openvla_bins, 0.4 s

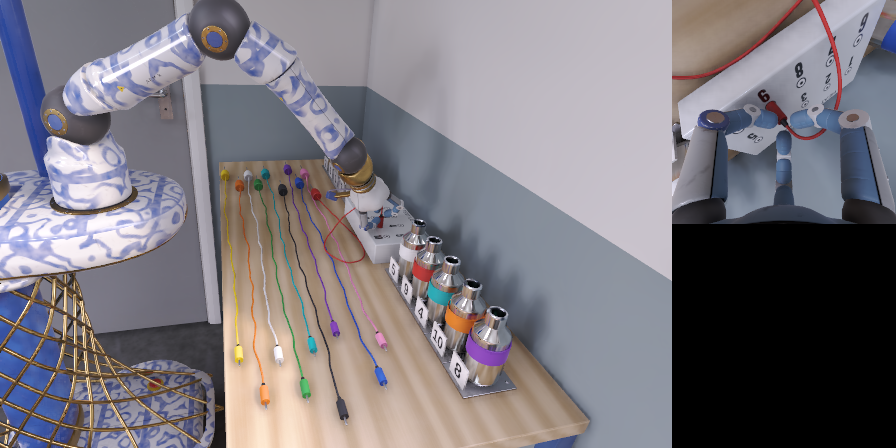R 113 -20 1062, 35 47 81, 54 -81 24, 17, tips 0 -16 133, 14 8 132, -14 8 132. Base. Camera 559, 6 -88 -47

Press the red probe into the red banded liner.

119 108 110 129 129 132 54 128 121 128 134 132 128 122 132 128 128 128 128
